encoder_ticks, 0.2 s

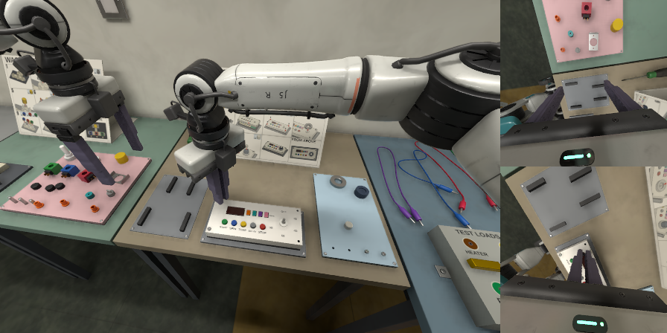R joints 101 -3 -97 78 -78 85 -152, 427 84 76, 0 0 -100, 79 -62 0, 7. L joints 126 53 -120 98 -70 87 -57, 462 305 148, 0 0 -100, 99 -10 0, 101. Torso joints 279. Base. Camera 151 4 451, 71 3 -70, 4 -100 0
3193,2017,942,2935,1162,3014,315,7,3486,2653,680,3167,1257,3041,1400,101,279,0,0,2048

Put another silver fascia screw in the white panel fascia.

3181,2013,933,2936,1149,2999,314,0,3486,2654,680,3167,1257,3041,1400,101,279,0,0,2048
